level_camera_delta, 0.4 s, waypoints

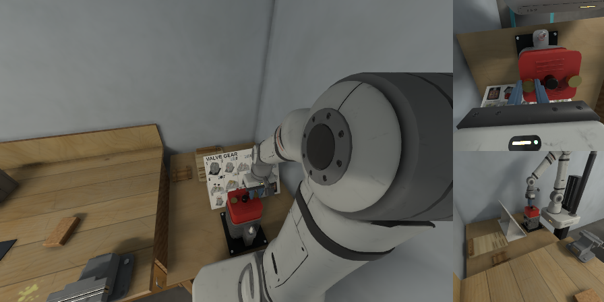R 120 542 365, -1 100 0, -97 -1 -24, 24. Base. Camera 784, 0 64 77, 100 0 0

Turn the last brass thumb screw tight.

R502499499500507500515 B500500500
